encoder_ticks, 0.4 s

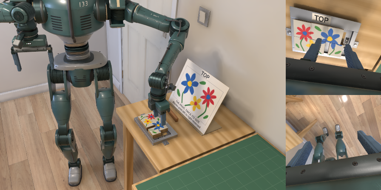R joints 105 39 -88 112 -75 96 -106, 396 -130 1147, 0 0 -100, 0 -100 0, 110. L joints 76 58 -101 91 77 -72 144, 454 360 878, -3 11 -99, 96 30 1, 56. Torso joints 476. Base. Camera 1357 113 1666, -80 15 -58, 16 99 3
3243,2495,1046,3321,1197,3142,839,110,2912,2712,898,3088,2927,1228,3689,56,476,0,0,2048

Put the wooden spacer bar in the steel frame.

3243,2495,1046,3321,1197,3142,838,110,2861,2923,900,3185,2944,1329,3548,100,476,0,0,2048
